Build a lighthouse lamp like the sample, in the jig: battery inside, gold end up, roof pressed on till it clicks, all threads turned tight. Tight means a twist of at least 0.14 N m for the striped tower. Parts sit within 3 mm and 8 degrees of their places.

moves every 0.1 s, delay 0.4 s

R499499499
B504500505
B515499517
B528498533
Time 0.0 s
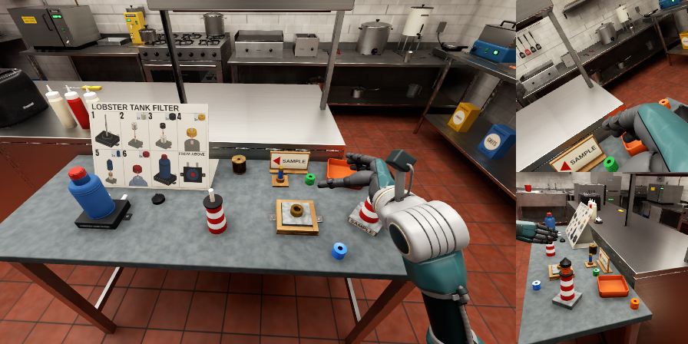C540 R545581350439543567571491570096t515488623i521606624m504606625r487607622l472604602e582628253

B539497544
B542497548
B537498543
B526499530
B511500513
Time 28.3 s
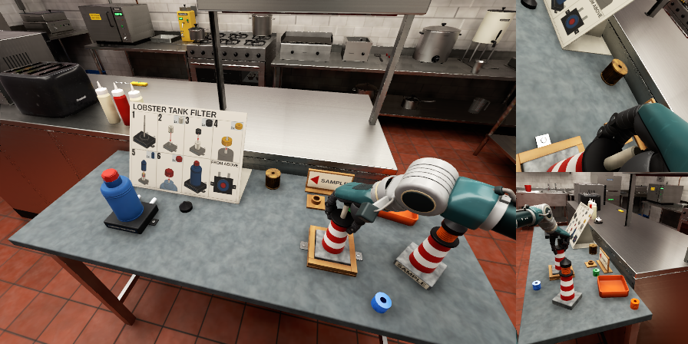C540 R552611337499600500467500594037t514522624i524574625m506573625r490542557l478541551e620558258

R498502499499553499500e470501547
R498502499498548498500
R498502499498540498500t504515497r499501500e474496533
R498502499498525499500
hold
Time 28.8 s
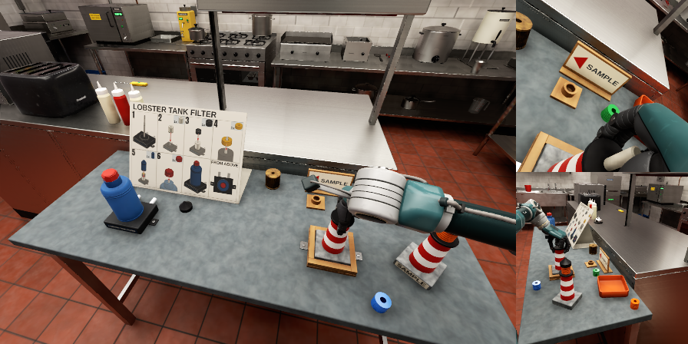C540 R552611337499600501555500584037t514521624i524574625m506573625r490542556l478542551e610560278

R499501499499502500500
hold
Rt503513498i498492499m501495499
Rt501505499i499497499m500498499e499495501
R498502499t500499500i501500500m500501500
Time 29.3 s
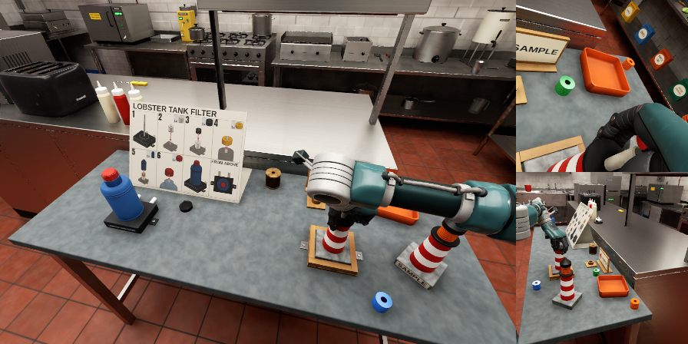C540 R552610337500600501588500548037t514521624i524574625m506573625r489543556l478542551e603558287

R498502499499499500500t500499500i501501500
R498501498499497499500t500499500i500502500m500502500
R499500498499487499500t500498500i500502500m500502500
R499500498499475500500t500495500i500504500m500504500e515488482
R499499498500462501500t501494500i500505500m500507500r500500503l500499501
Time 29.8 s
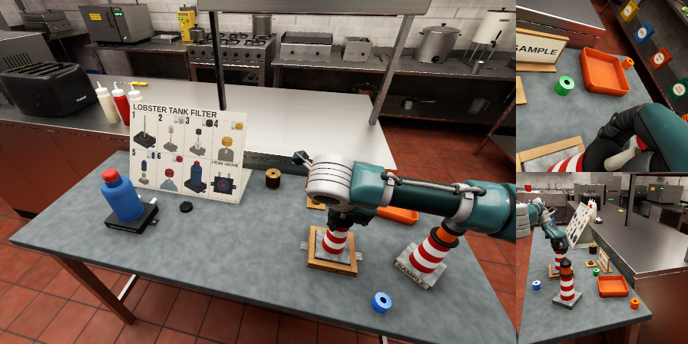C540 R552611337500600501588500548039t514520624i524574625m506574624r489543556l478542551e602557287

R499498498501453501500m501506501r500498506l501498505
R500499498501448500500i499502500m501502501r500499504l500498504
R500499499501446500500r500498505l501499506
R499498499500449500500
R499498500500453501500m500499500r501499503l501500504
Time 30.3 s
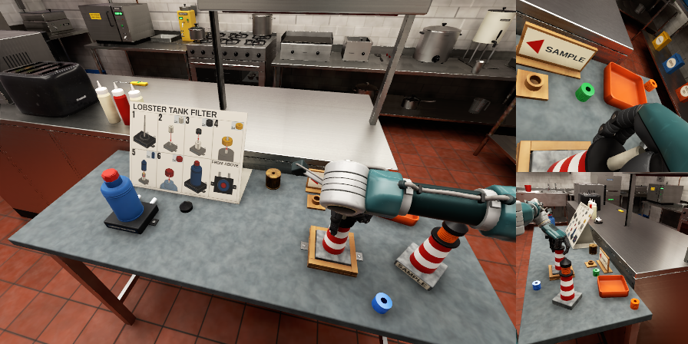C540 R552611337500600499559501580051t514514624i524580625m506581625r489543558l478541551e612555275

R499499500501456501500r500500502
R500499500501458501500r500500502
R500499500500460501500
R500499501500460501500
R499499500501459501500
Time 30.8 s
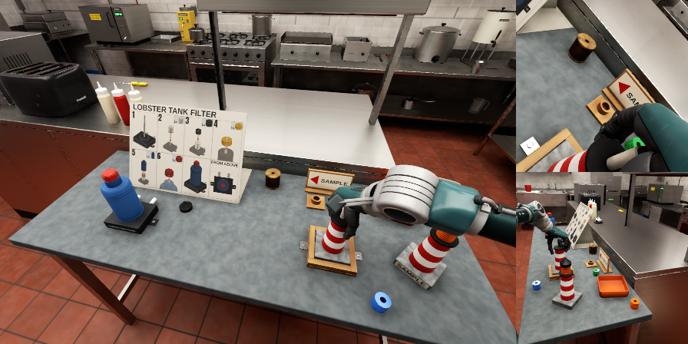C540 R552611337501600499472501596053t515513624i523581625m507581626r490540565l479539559e620556258

R499499500501458501500
R499499499500453501500
R499500499500449500500
R499500500501447501500e479503539
R499499500500448501500
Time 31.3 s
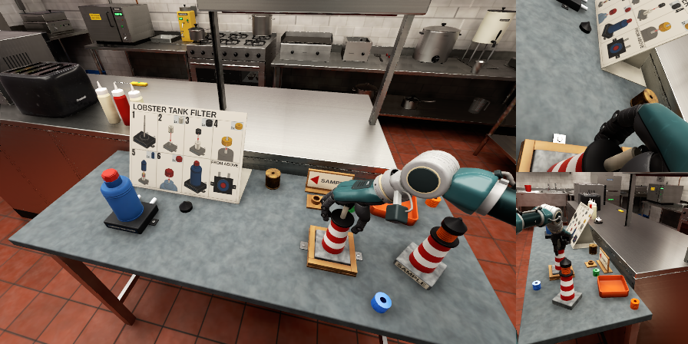C540 R552611337500600500414500552053t515513624i523581625m507581626r490540566l479539560e619558261

R499498500500454500500
R499499499500463500500
R499500499500479500500
hold
hold
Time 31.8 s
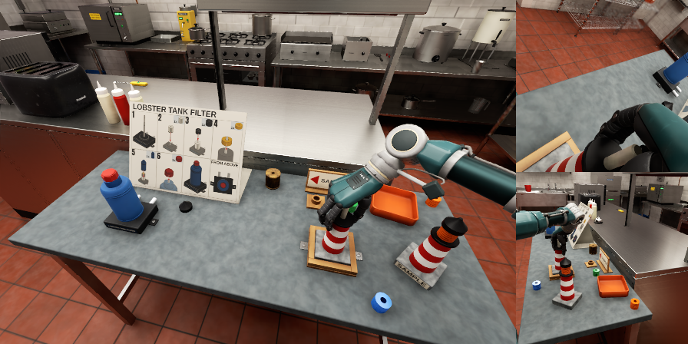C540 R552610337499600500407499464053t515513624i523581625m507581626r490540566l479539560e608560280

hold
R500499498501501499500t500504500i500497500m500496500
Rt500509500i500491500m500491500
R500499498500502500500t500512500i500488500m500488500
Rt501500500i500499500m500499500
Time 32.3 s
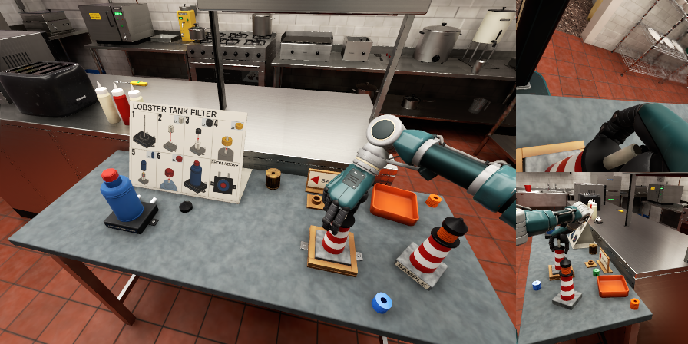C540 R552611337499600499419499441053t515513624i523581625m507581626r490540566l479539560e605561284

Rt501502500i500501500m500499499r500500499l500500499
R500500499500504499500t501509498i499498499m500496497r500500497l500500497
R499500499500515499500t501513497i499494499m500493497e508498490
R499500498500528500500r500500497l501500497
R499499498500540500500t501514497i499492499m499490498r500500497
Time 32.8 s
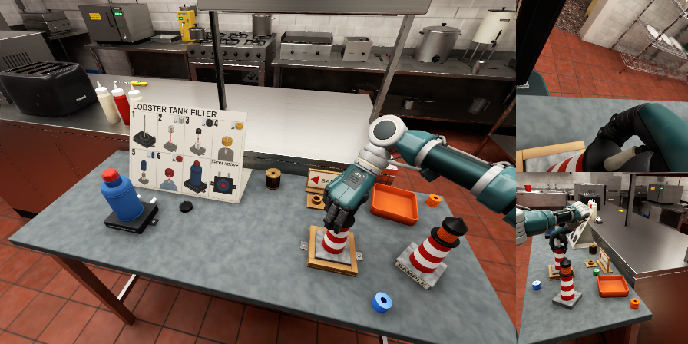C540 R552610337500600500418500442041t515519624i524575626m507575626r490540566l479539560e606560283

R499499498500548499500l501501498e524495463
R499500497500553499500r500500497l500500498
R499500497500553499500m500491498l500500498
R498500498500548500500r500501497l500500498
R498500498501544500500
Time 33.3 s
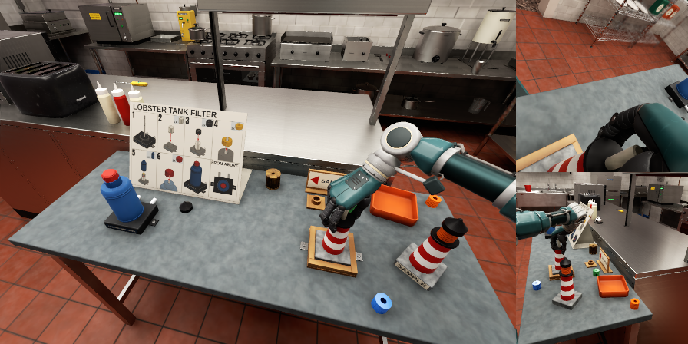C540 R552611337500600499401500485037t515522624i523574625m506574625r490540561l479540556e614559271

R498500498500542499500r500501498l500501498
R498500498500540499500
R498500498500540499500
R498500498500541499500t503514497r500501499l500501499
R498501498499543499500
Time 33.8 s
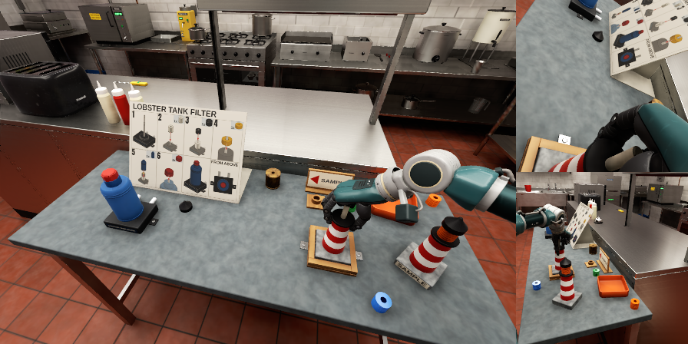C540 R552611337500600500426500567037t514522624i523574625m506574625r490541558l479540553e620557257

R498501498499546499500
R498501498499550499500r499501499e482498537
R498501499499553499500
R498501499499553498500
R498502499499551498500
